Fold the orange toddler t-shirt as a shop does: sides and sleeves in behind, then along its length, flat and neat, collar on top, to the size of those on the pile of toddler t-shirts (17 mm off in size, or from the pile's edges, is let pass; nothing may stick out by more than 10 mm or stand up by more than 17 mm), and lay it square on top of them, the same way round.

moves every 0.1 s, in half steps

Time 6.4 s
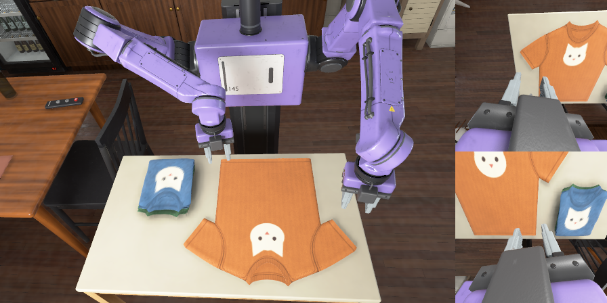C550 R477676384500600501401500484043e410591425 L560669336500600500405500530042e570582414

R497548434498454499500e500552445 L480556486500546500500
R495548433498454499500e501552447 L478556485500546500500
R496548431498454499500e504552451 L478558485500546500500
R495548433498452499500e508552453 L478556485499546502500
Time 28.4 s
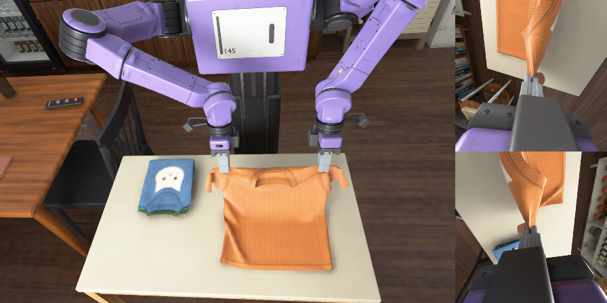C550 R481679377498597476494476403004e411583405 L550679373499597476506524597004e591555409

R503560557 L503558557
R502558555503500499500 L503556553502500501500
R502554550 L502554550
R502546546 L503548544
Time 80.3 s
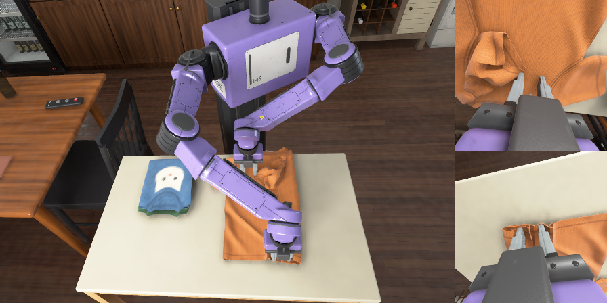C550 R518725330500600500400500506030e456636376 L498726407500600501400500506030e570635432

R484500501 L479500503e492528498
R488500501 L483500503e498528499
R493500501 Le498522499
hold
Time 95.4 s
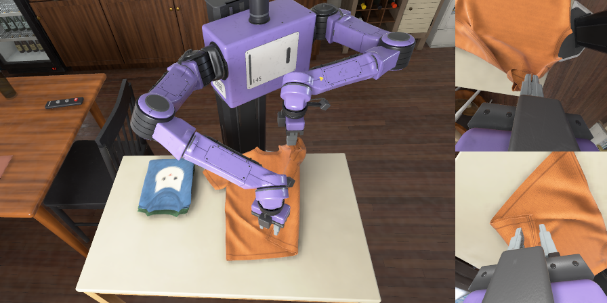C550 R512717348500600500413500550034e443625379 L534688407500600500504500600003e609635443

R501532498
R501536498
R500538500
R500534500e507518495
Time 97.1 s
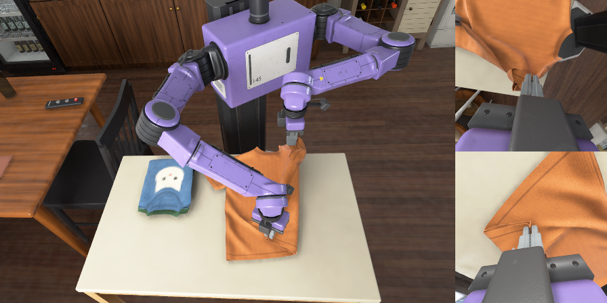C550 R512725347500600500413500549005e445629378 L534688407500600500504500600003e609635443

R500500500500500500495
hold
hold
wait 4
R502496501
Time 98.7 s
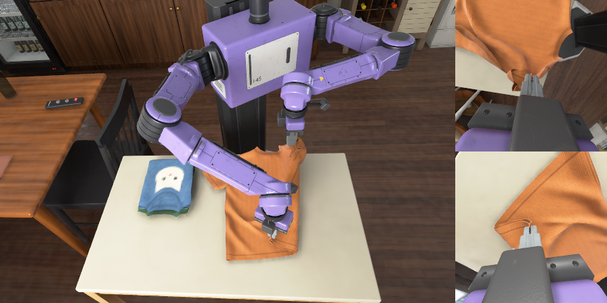C550 R514720345500600500413500549002e447627378 L534688407500600500504500600003e609635443

R511486487
hold
R504496495
hold
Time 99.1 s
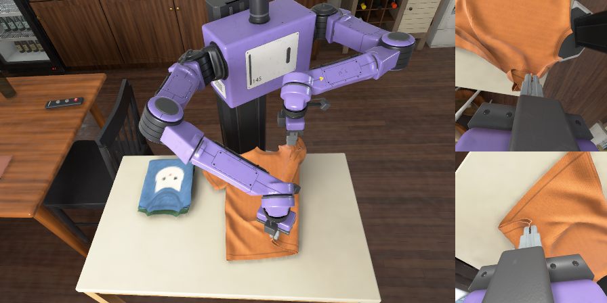C550 R515718344500600500413500549002e448626378 L534688407500600500504500600003e609635443

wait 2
R506494496500498500500 L503500499
R512488490500494500500 L504500500499500502500
R521480484500492500500 L509502500500500504500
R529474476500488500500e525506494 L513504500501500507500
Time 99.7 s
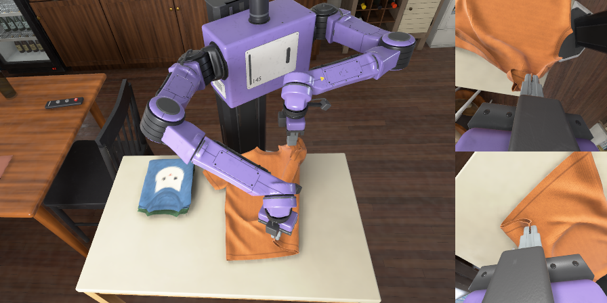C550 R516717342500600500412500548002e449626378 L534688407499600500504500600003e610636444

R535472473500486500500 L516506499500500509500
R539472470500484500500 L521506499501500512500
R539474470500484500500 L521508499500500513500
R541474471498484499500 L522510500500500513500
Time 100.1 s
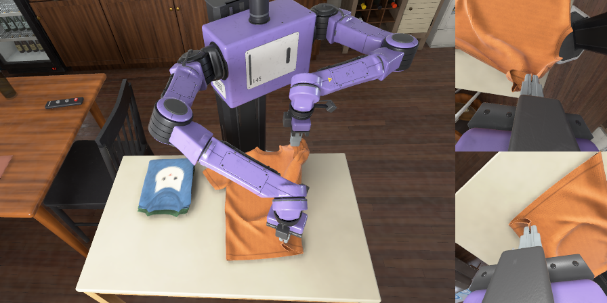C550 R522713338500600500409500541002e454627377 L537689407494600501504500600003e614639446

R542478474498484499500 L525512499500500513500
R541482475498484499500 L527514500499500515500
R540488477500484500500 L530514499501500516500
R541494480500484500500 L530514499500500518500e534540535
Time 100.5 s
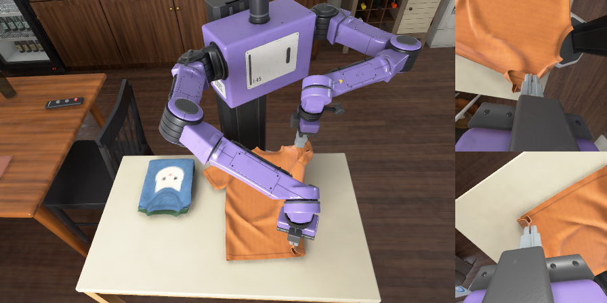C550 R528710334500600500406500533002e461627376 L541691407486599500504500600003e619643451

R540498482500484500500 L532516498500500518500e536544540
R541504484498484499500 L536520500502500519500e536550544
R543506485498484499500 L538522499501500521500e536546549
R543508485498484499500 L540524500500500522500e536546553
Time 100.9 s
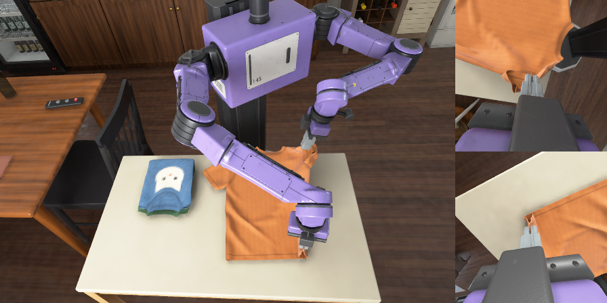C550 R534710331500600500403500525002e468630376 L546694406476597501504500600003e625650457

R540512486500484500500 L543526499500500522500e536546558
R539512488500484500500 L545528500501500525500
R538514490500486500500 L546530498501500525500
R538514490498486499500 L545530500501500525500
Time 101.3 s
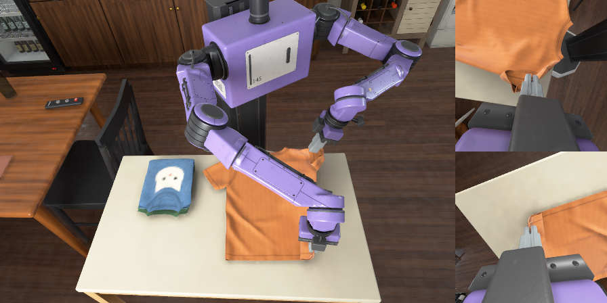C550 R540712329500600500401500517002e475633377 L552698406464593501504500600003e630657465

R535516492498488499500 L545532500500500522500
R534514494498490499500 L542530500500500522500
R530516497500492500500 L540530500500500522500
R529516496500492500500 L538530499501500521500
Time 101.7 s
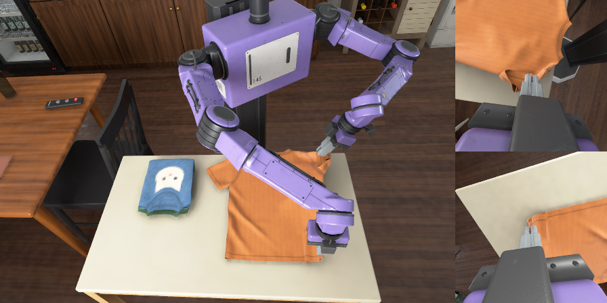C550 R546714329500600500401500511002e482637378 L559703406453588502504500600003e633662473

R526516497500492500500 L538532499501500521500
R526518497500492500500 L538532499501500521500
R524518496498494499500 L538534500501500521500e503530535
R524520496498494499500 L538532500501500521500
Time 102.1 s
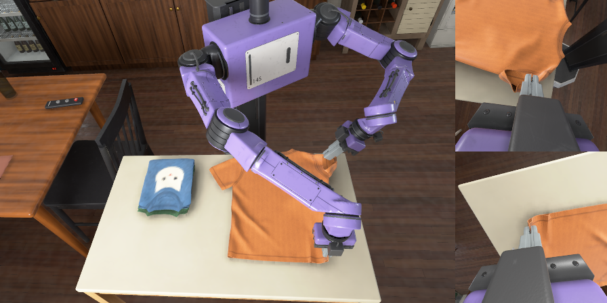C550 R550717328500600500400500507002e487640380 L565708406443582502504500600003e634665479

R523522498 L538534500501500521500
R521522499500496500500 L536534500501500521500
R520524501500496500500 L534534499500500518500
R516520499 L531532500501500516500
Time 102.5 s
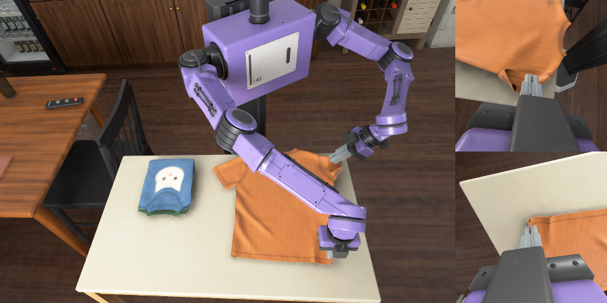C550 R553720328500600500400500505002e492644382 L570713406435576503504500600003e634669483

R513518500 L527528500500500513500
R510514498 L521524502501498512500
R505510498
L506508501
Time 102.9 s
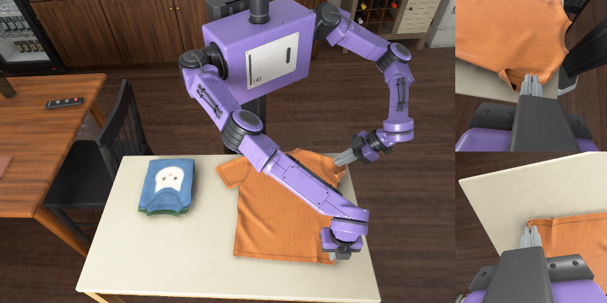C550 R555723328500600500400500504002e496647384 L574717406430571503504500600003e634671485

hold
R500500500
hold
hold
L500500500500502500540
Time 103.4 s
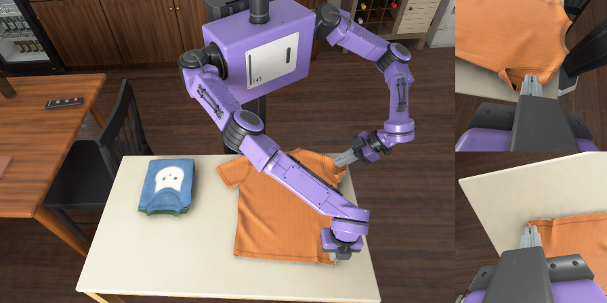C550 R555723328500600500400500504002e496647384 L574717405429571503504500600003e634671485

L500500500500502500540
L500500500500500500540
L500500500500500500537
hold
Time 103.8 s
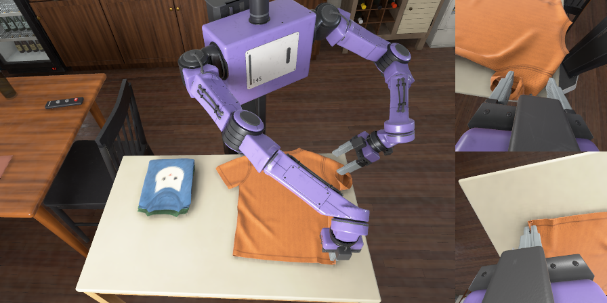C550 R555723328500600500400500504002e496647384 L574717405429571503504500600080e634671485

hold
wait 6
L500490500500500496500
L502480501500500491500
L504464500500500482500e508480497
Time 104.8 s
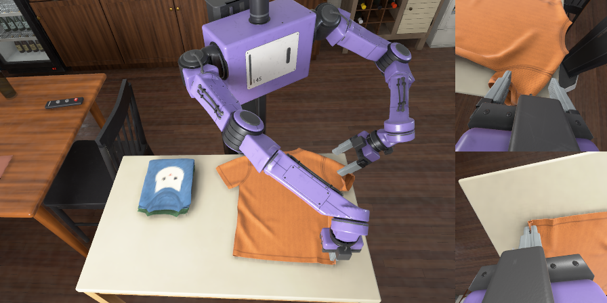C550 R555723328500600500400500504002e496647384 L574716405431572503504500600080e634671485

L508456502499500475500
L509448500499500470500
L513448500498500463500
L514450498499500462500
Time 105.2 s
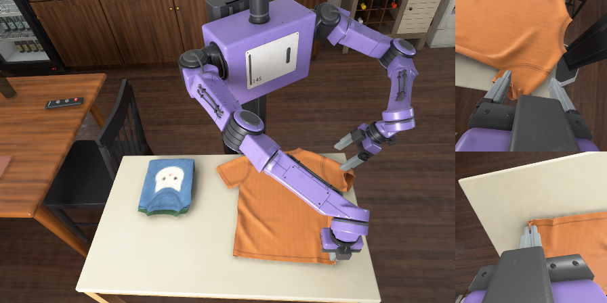C550 R555723328500600500400500504002e496647384 L575709406441581502504500600080e636666483

L517452497499500457500
L517458497499500457500
L518462495499500457500
L517470497499500462500e498466472
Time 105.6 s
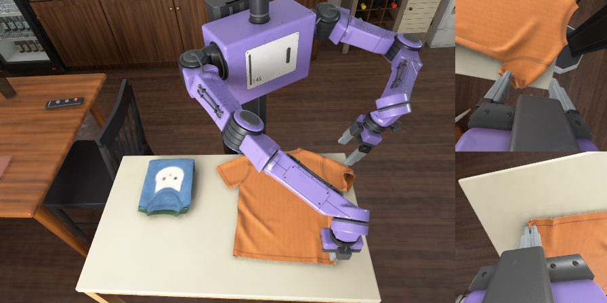C550 R555723328500600500400500504002e496647384 L578702405461592502504500600080e637658479

L513478495498500468500
L510486498
hold
hold
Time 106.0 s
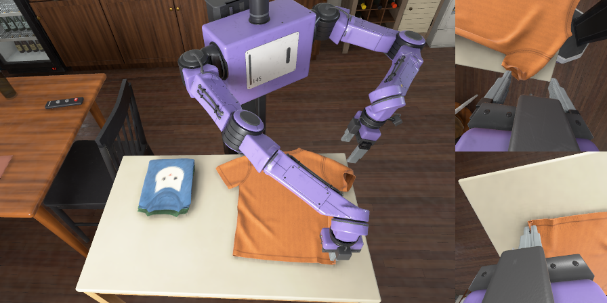C550 R555723328500600500400500504002e496647384 L580700405473596501504500600080e637655476

hold
hold
L493506497501500494460
L488514492500500487460
L480524486500500478460
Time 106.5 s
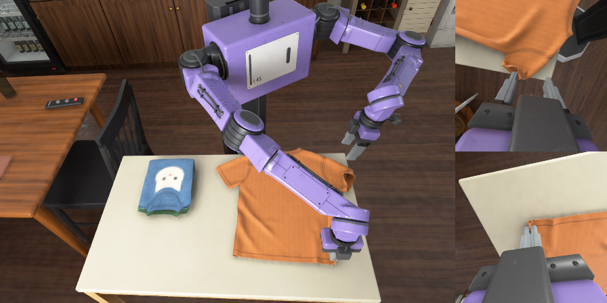C550 R555723328500600500400500504002e496647384 L579700404476597501504500600041e636654475

L476534481498500472474
L472540480499500470500
L472546480499500470500
L474550481500500473500e467514453
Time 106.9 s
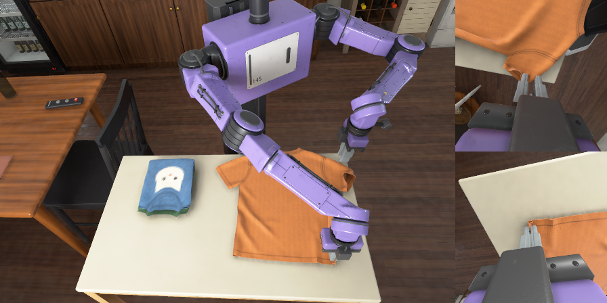C550 R555723328500600500400500504002e496647384 L576706401491600501504500600015e632654468

L477554482499500479500
L479556483
L483558485499500493500
L486558489
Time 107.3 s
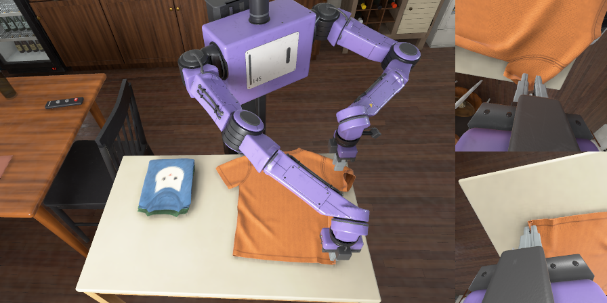C550 R555723328500600500400500504002e496647384 L572714399500600501504499600015e628657462

L489556490e483534494
L493550492
L495540496
L497526496
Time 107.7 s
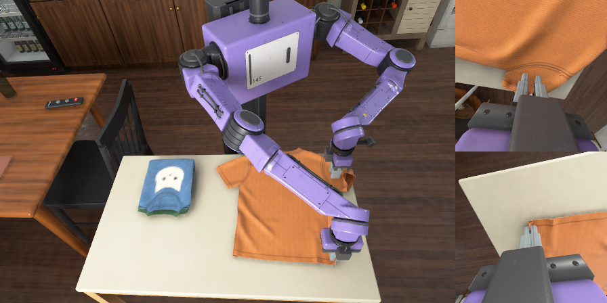C550 R555723328500600500400500504002e496647384 L571722397500600501504499600015e625662461

hold
L500506500
hold
hold
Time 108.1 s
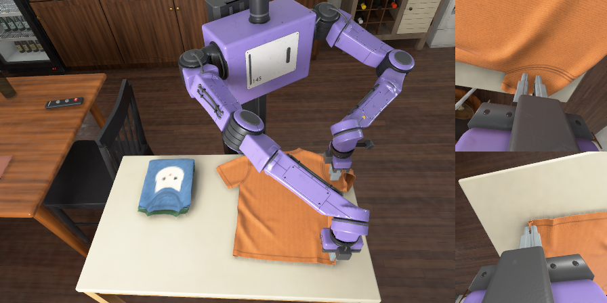C550 R555723328500600500400500504002e496647384 L571724397500600500504500600015e625663461

hold
L505500498
L512500499
L521502497
L529502496
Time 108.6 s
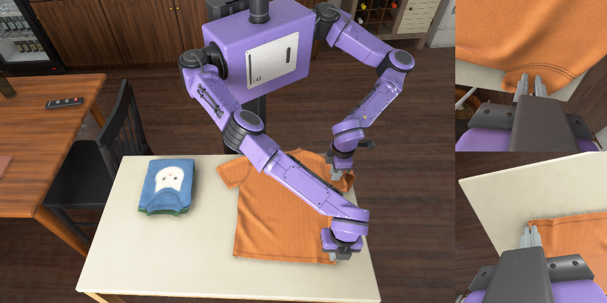C550 R555723328500600500400500504002e496647384 L572724397500600500504500600015e625663462

L533502496
L536502495
L539502497e512504517
L541502498
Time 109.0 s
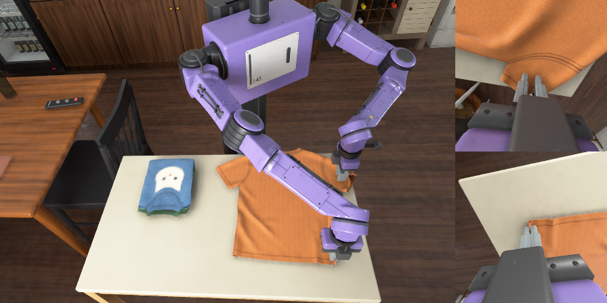C550 R555723328500600500400500504002e496647384 L577725396500600500504500600015e627662464

L540502500
L540500500
L540500500
L540500500
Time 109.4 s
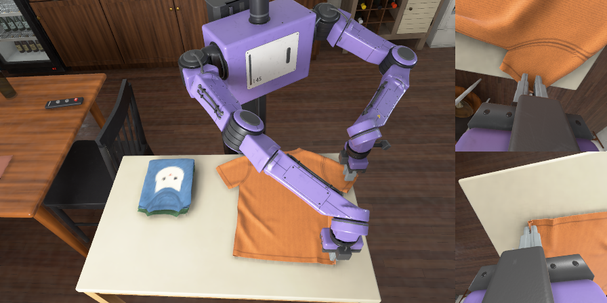C550 R555723328500600500400500504002e496647384 L584725396500600500504500600015e629662466

L541500502
L541502502
L541502502e512502521
L541500502e510504520
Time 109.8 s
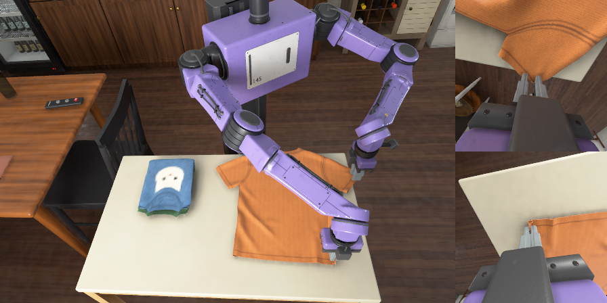C550 R555723328500600500400500504002e496647384 L590725396500600500504500600015e631662469

L538500503
L536500504
L531502504
L525500503
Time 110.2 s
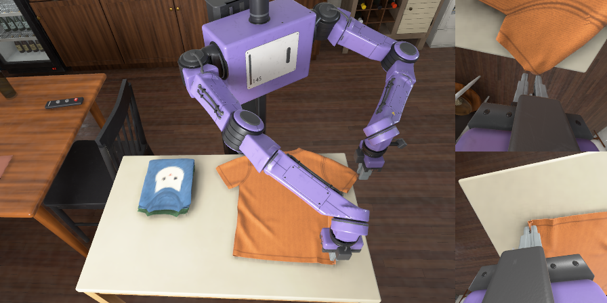C550 R555723328500600500400500504002e496647384 L596725397500600500504500600015e632662472

hold
hold
hold
hold
hold
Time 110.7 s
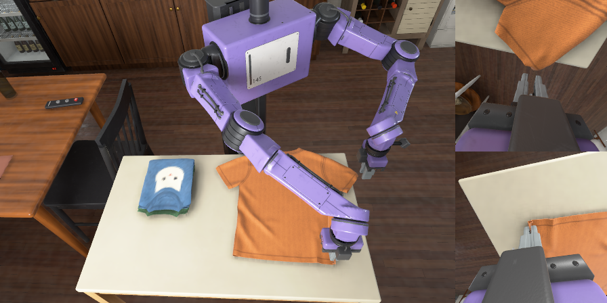C550 R555723328500600500400500504002e496647384 L598725397500600500504500600015e633662473

Le504486497
Le507468495
L500500500e509452491
L500500500500500500525e508444488
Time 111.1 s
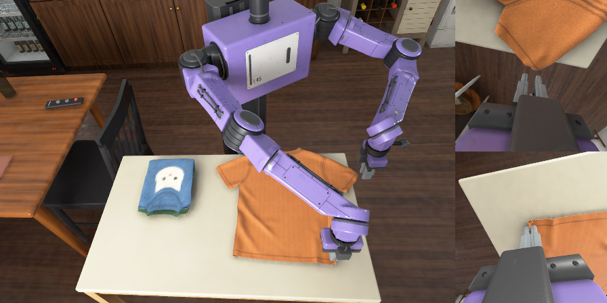C550 R555723328500600500400500504002e496647384 L598725397500600500504500600015e634658472

L503500499500496504500e508448493
L504500500500492509500e507464499
L509498500502484514500
L512498499503476521500
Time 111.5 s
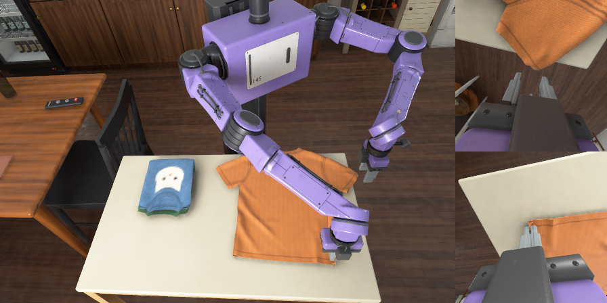C550 R555723328500600500400500504002e496647384 L598725397497600500501500600040e635652471

L513500500505470527500
L513500500506466529500
L515500501507464530500
L513500500509464531500
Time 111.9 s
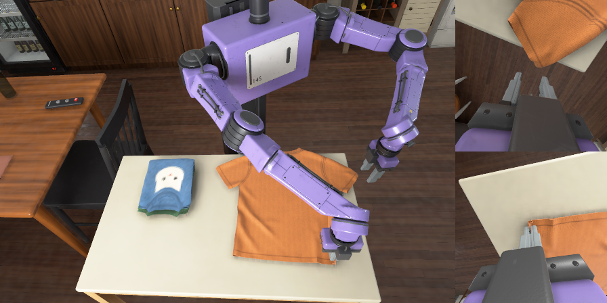C550 R555723328500600500400500504002e496647384 L600725397483598501485496599040e636652474

L513500500511464532500
L512498499513464533500
L510498498514464531500
L507498499514466531500
